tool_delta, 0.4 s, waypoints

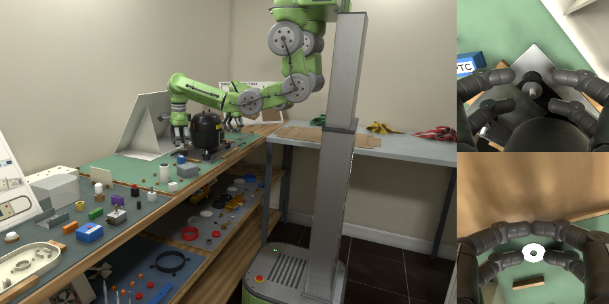R 38 418 1760, -1 100 -1, 77 0 -64, 0, tips 18 -8 130, 18 5 131, -18 19 131, -18 -18 131. L -197 367 1272, 0 100 2, -35 -2 94, 35, tips 18 26 131, 18 -25 131, -18 -26 131, -18 25 130. Base. Camera 1248, 1 29 96, 100 -2 0

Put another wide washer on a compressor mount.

R493502486500500501500t500501499i500497498m500497498r500503498 L500500500500500500501t500500500i500500500m500500500r500500501 B500500500
